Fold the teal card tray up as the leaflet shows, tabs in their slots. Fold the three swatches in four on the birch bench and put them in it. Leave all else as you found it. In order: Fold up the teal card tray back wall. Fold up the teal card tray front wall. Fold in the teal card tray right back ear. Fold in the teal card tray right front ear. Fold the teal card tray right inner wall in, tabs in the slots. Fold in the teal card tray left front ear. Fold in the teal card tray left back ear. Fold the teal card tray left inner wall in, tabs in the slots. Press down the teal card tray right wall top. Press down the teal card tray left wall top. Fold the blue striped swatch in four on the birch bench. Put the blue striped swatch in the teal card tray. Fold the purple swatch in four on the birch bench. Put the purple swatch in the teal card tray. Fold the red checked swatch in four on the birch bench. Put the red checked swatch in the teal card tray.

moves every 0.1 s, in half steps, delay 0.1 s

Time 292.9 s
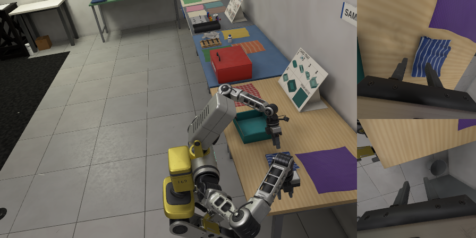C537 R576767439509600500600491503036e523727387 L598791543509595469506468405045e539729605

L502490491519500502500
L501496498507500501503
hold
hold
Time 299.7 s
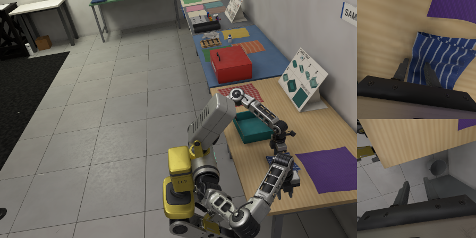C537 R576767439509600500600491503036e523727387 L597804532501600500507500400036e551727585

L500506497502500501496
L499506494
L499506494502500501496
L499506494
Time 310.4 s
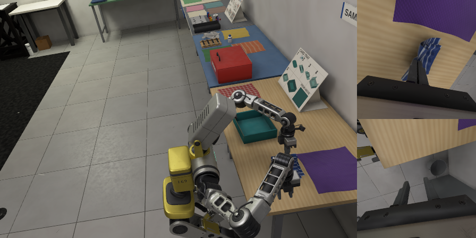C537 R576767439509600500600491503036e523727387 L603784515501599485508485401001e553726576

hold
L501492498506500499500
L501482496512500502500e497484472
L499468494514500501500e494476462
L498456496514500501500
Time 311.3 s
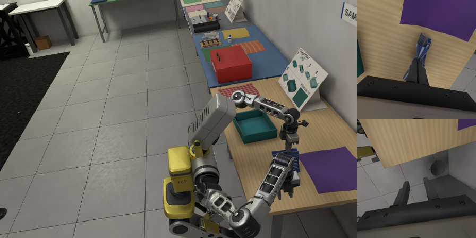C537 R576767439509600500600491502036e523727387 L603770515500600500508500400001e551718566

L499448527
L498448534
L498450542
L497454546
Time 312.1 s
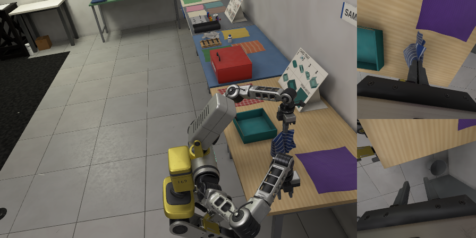C537 R576767439509600500600491503036e523727387 L602752530500600500508500400001e546713573

hold
hold
L500500500
hold
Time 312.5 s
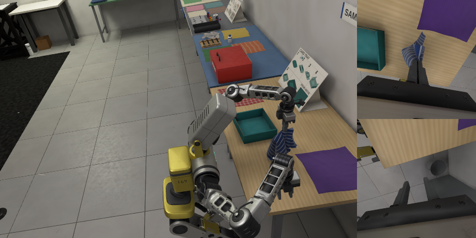C537 R576767439509600500600491502036e523727387 L602752530500600500508500400001e546713573

hold
hold
hold
hold
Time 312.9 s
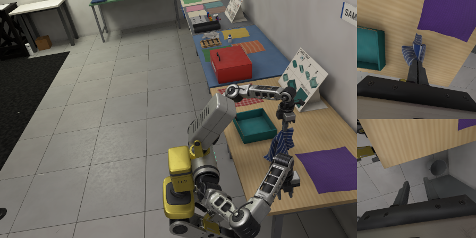C537 R576767439509600500600491502036e523727387 L602752530500600500508500400001e546713573

hold
hold
hold
hold
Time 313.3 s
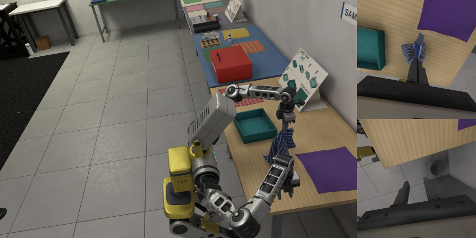C537 R576767439509600500600491502036e523727387 L602752530500600500508500400001e546713573

hold
hold
hold
hold
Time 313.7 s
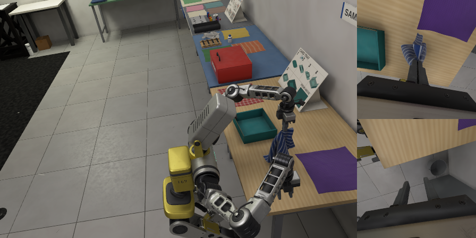C537 R576767439509600500600491502036e523727387 L602752530500600500508500400001e546713573

hold
hold
hold
hold
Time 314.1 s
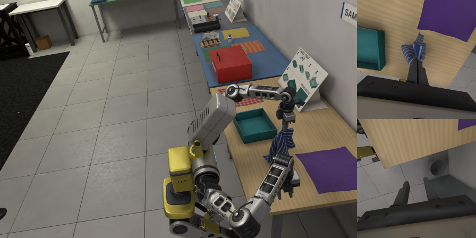C537 R576767439509600500600491503036e523727387 L602752530500600500508500400001e546713573

hold
hold
L495486496500494500500
L489472494500488500500
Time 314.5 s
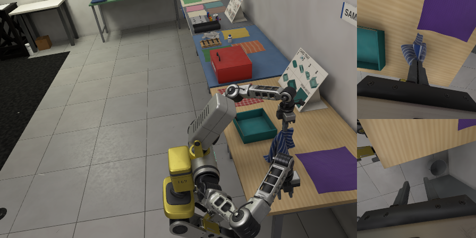C537 R576767439509600500600491502036e523727387 L602751530500600500508500400001e546713572

L484458488500482500500
L480452484500476500500
L479456481500474500500
L481464479500472500500
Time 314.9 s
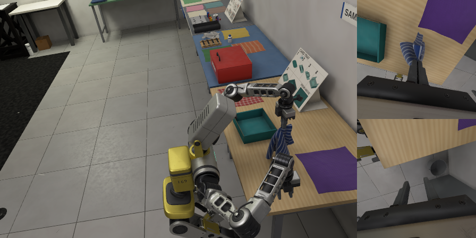C537 R576767439509600500600491502036e523727387 L598742527500600500524500403001e543709568

L483474476496472499500
L482480475493472499500
L483482473493472499500
L485484470491474498500
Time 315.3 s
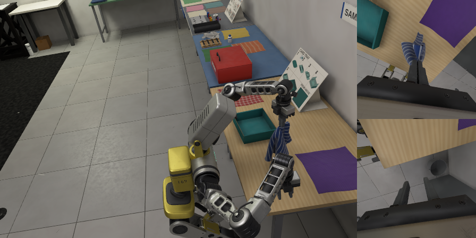C537 R576767439509600500600491503036e523727387 L594737522501600496544496410001e541706566

L486486469491474498500e485484490
L486486469493472499500e484484488
L487488464492472497500
L489492466492472497500
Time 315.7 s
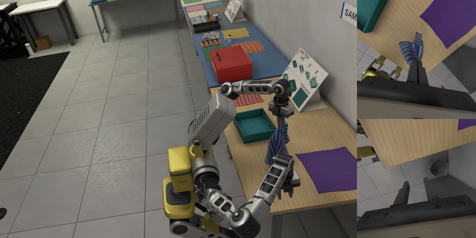C537 R576767439509600500600491503036e523726387 L591733515504600491561491421001e538703564

L489492468491472498500
L489494466491474498500
L489496468492474501500
L488498470493474505500
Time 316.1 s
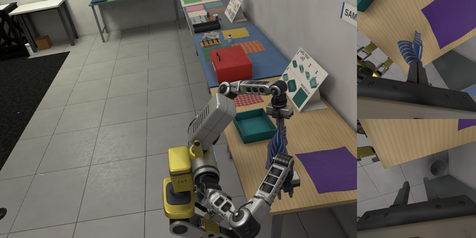C537 R576767439509600500600491503036e523727387 L589732507508599486576485436001e536701563

L490500471494474508500
L489500468493476509500
L489500468493476512500
L489502468492476514500
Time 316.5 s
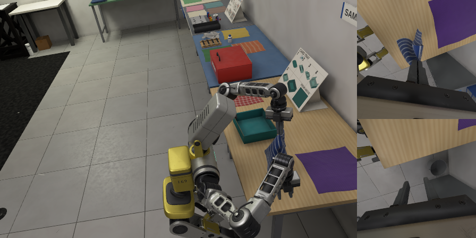C537 R576767439509600500600491502036e523727387 L586732501505598482587487453001e536701558

L491502470492476514500
L491502470493476512500
L491504470493476512500
L492504471493476512500
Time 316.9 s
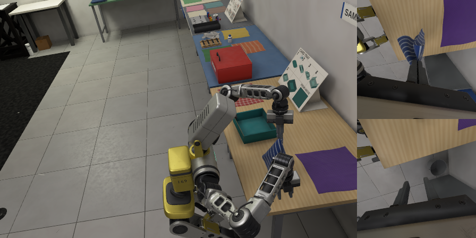C537 R576767439509600500600491502036e523727387 L584732494499597477595494471001e537702555

L495504478494480511500
L495504483497486508500
L499502492498492503500
L500500497
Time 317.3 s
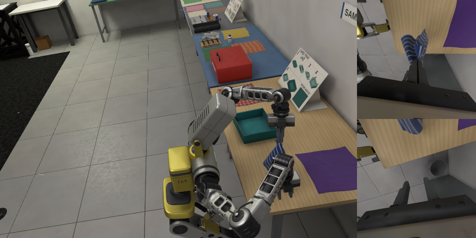C537 R576767439509600500600491502036e523727387 L583733489496596473599500484001e538703553

hold
hold
hold
hold
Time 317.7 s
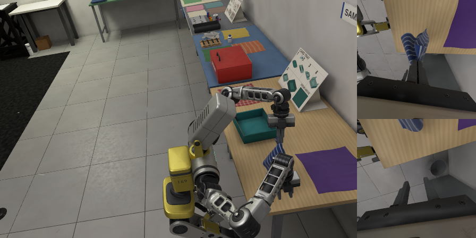C537 R576767439509600500600491503036e523727387 L583733489496596473599500484001e538703553

hold
hold
hold
hold
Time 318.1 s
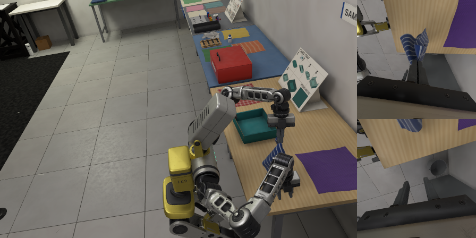C537 R576767439509600500600491502036e523727387 L583733489496596473599500484001e538703553

hold
hold
L502514507
L502530517
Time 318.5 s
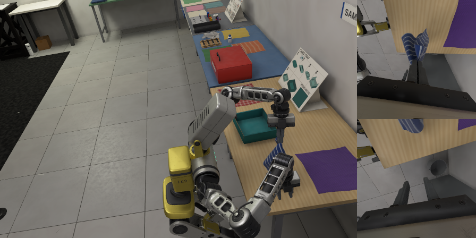C537 R576767439509600500600491502036e523727387 L583733489496596473599500484001e538703554

L505544532
L508552542
L509556550
L509556556e498506554
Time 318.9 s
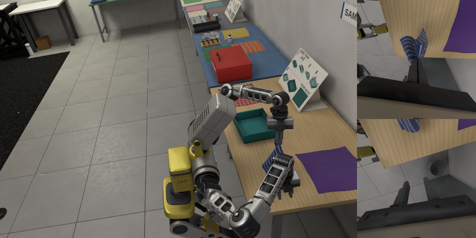C537 R576767439509600500600491502036e523727387 L584744497496596473599500484001e538704565

L511558560503500500500
R500500500 L510558562
L510560562504500501500
L510560564506500499500
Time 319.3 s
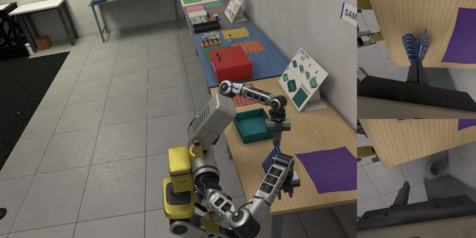C537 R576767439509600500600491503036e523727387 L587757510496597474599500484001e538706576

L511562563507500498500
L511562563508500499500
L511562563510500500500
L510562562510500497500
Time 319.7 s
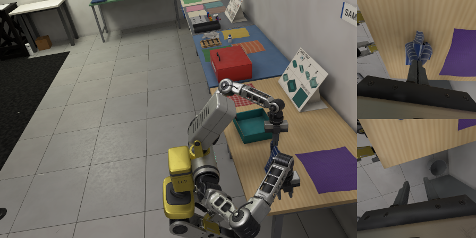C537 R576767439509600500600491503036e523727387 L589770524496598479599500484001e539710585

L508560560510500497500e506528538
L510558559508500499500e510538542
L510556554508498499500e511538537
L509550550510498497500e507528526
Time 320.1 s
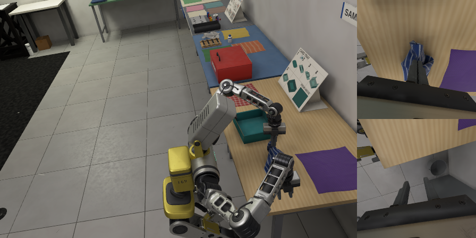C537 R576767439509600500600491503036e523727387 L591784537498599486599500484001e540717593

L506540541508500499500e504524521
L505530529506500499500e505526519
L503514515e503516512
L499504504503500500500e502506504
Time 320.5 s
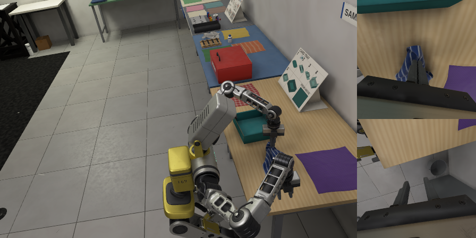C537 R576767439509600500600491502036e523727387 L592792545499600491599500484001e541722597

Le501500498
hold
R500502503
R503506512504502501500
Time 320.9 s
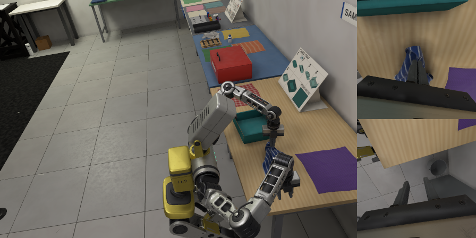C537 R576767439509600500600491502036e523727387 L592792545499600492599500484001e541722597

R506512528509504502503
R509520546516506502500
R512528558519508502500
R514530562520508503500e523496513
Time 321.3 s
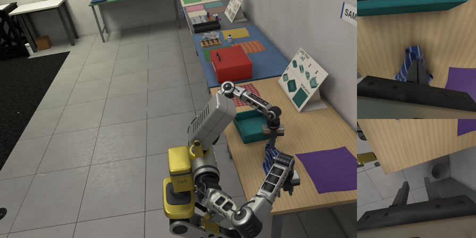C537 R577770446508599508600493498039e527727389 L592792545499600492599500484001e541722597

R513530564522508502500e522496515
R513528564522508502500
R514528562520508503500
R514528562520510503500
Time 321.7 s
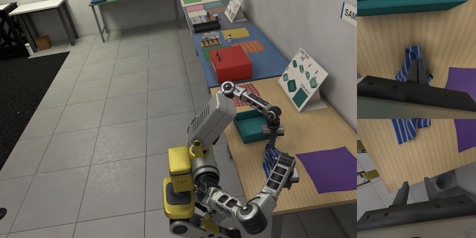C537 R580777460506597523600496491039e533726392 L592792545499600492599500484001e541722597

R513528561522510502500
R511522550517506501500
R508516535512504502500
R503508518507502501500
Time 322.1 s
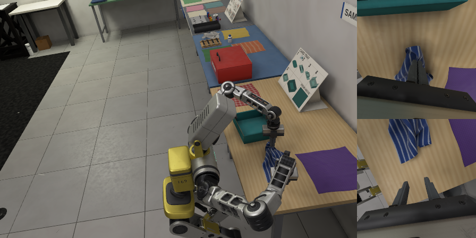C537 R583782472506594535599499485039e538728395 L592792545499600492599500484001e541722597

hold
hold
R503502505507500501500
R507502511516500500500
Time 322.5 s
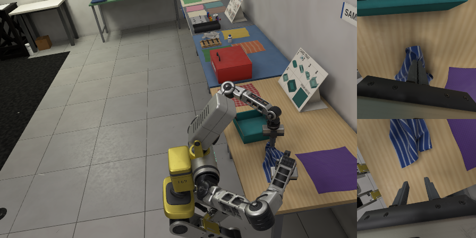C537 R583783474506592538599500484039e538729394 L592792545499600492599500484001e541722597

R510504516523500500500
R511506522528500500500e497526485
R513508523531500499500e495528483
R511506522532498498500
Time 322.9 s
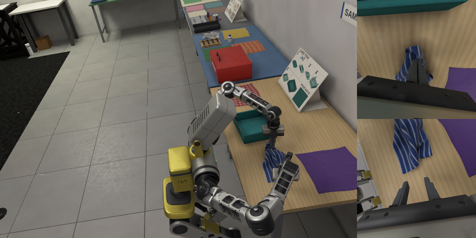C537 R585784478506584554599503485039e538735391 L592792545499600492599500484001e541722597

R513504523532498498500
R513504523531500499500
R509504517526500500500
R507502511518500499500
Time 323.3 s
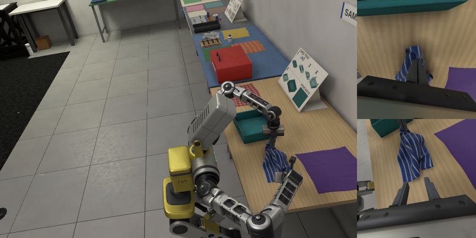C537 R588785483506569572599506486039e538742388 L592792545499600492599500484001e541722597

R505500507510500500500
hold
hold
hold
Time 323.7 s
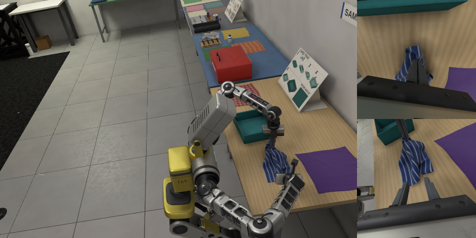C537 R589785484506564576599507487039e538744388 L592792545499600492599500484001e541722597

R493504505493500499497
R490506510484500500500 L500502500
R486508514474500500493 L500504500
R483514518468500502486 L500506500
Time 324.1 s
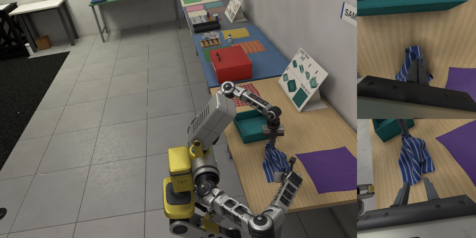C537 R587786486506572569599505486029e540740391 L592792545499600492599500484001e541722597

R482518519465500503500 L500506500
R482520519464502500493e524440553 L500506500
R482520516464502500500e522440559 L500506500
R482522516466500501494e524448563 L500506500
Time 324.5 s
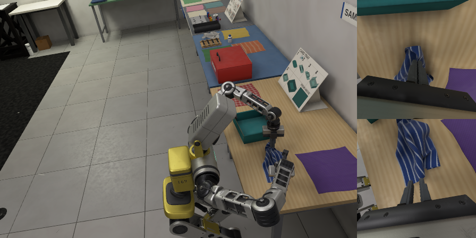C537 R583791490506588547599502485015e545727402 L592793545499600492599500484001e541723597

R485524516465500503500 L500506500
R485524516465502503500 L500506500
R483530515466502504500 L500506500
R483534515466500504491 L500506500
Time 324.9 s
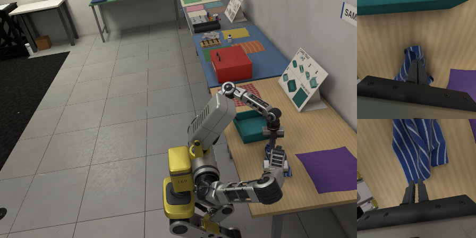C537 R579797493504597522599500484009e551719418 L592795545499600492599500484001e542723597

R487530513473498504500 L500506500
R491524511482500503500 L502506501
R496520505490500503500 L500506500
R499516502 L500506500
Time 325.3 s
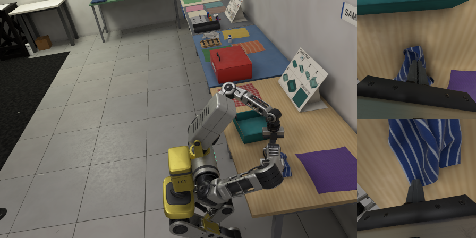C537 R577802496501600507599500484000e555717430 L592796545499600492599500484001e542723597

R498512499 L500504500
R498508499500500500500 L500502500
R493504499
R486502499
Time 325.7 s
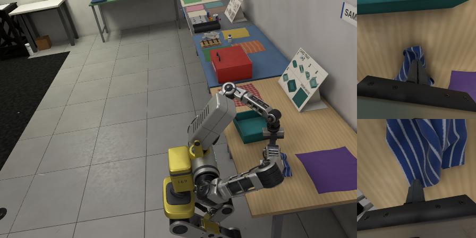C537 R577804495501600507599500484000e555718430 L592797545499600492599500484001e542724597

R478502498
R471502498
R464502500
R462502500e488484503
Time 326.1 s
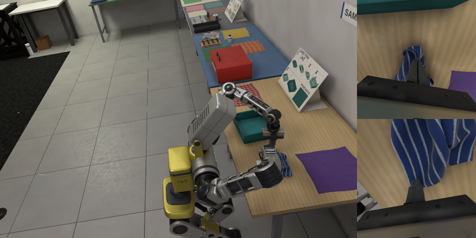C537 R571804495501600507599500484000e554716429 L592797545499600492599500484001e542724597

R460502502
R459502500
R459502503
R459502506
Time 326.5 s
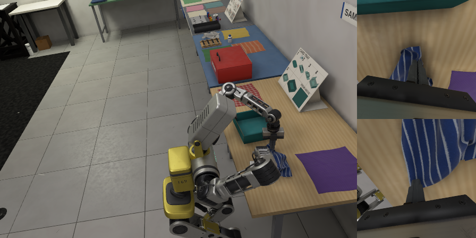C537 R562804495502600507599500484000e551713430 L592797545499600492599500484001e542724597

R461502507
R461502507
R469502506
R479500504500500500510
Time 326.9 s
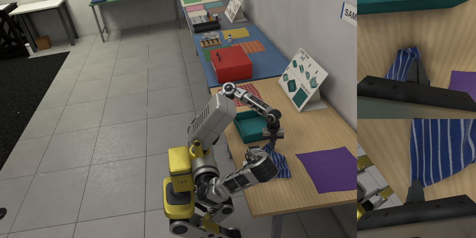C537 R555804497502600507599499484000e550710432 L592797545499600492599500484001e542724597

R489490501500500500507
R497478500502500501511
R505468497504500501500
R512462494508500499509
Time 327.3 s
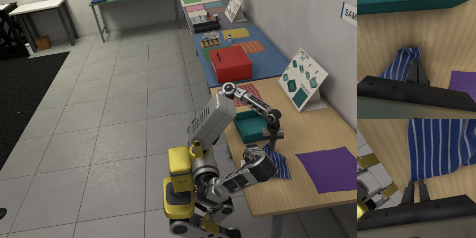C537 R554800497501600508599500484014e548709429 L592797545499600492599500484001e542724597

R524464486518500497500
R535470479524500496509e477518420
R545474472527500496500e477532413
R552476470529500495508e477544413
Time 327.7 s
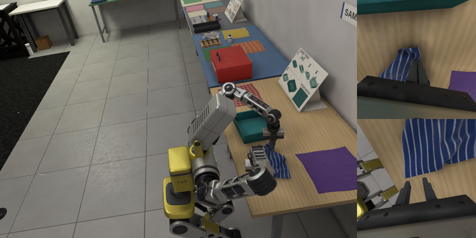C537 R561792493504597524599500484031e544714413 L592797545499600492599500484001e542724597

R558480472529500495500
R557486479527500496500
R557492489521500496500
R555496498518500497500
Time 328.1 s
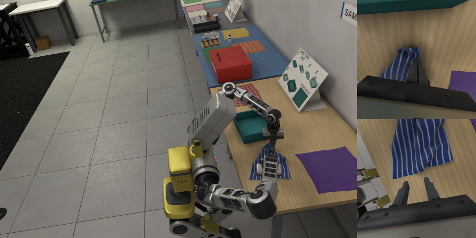C537 R573789488507590543599500484039e541724400 L592797545499600492599500484001e542724597

R546500503512500497500
R533500503507500498500
R519500502
hold
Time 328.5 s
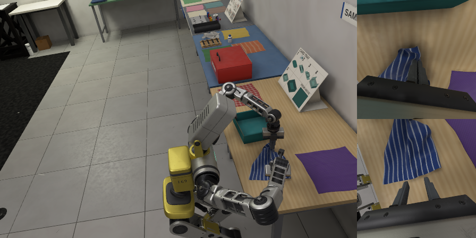C537 R581789489508587549599500484039e543728399 L592797545499600492599500484001e542724597

hold
hold
R501508508494502501500
R503516518486502502500
R506526525476500504500
